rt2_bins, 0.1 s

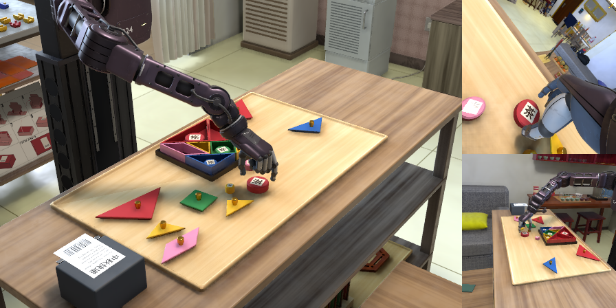R 641 -143 46, 0 0 -100, 95 31 0, 39, tips 12 4 104, 13 75 105, 5 37 62, -8 34 55, -18 33 50. Base. Camera 1377 -1167 838, -54 68 -51, 79 62 -1

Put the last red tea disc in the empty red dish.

0 128 128 124 128 128 128 131 128 128 128 128 128 128 128 128 128 128 128 128 128 128 128 128 128 128
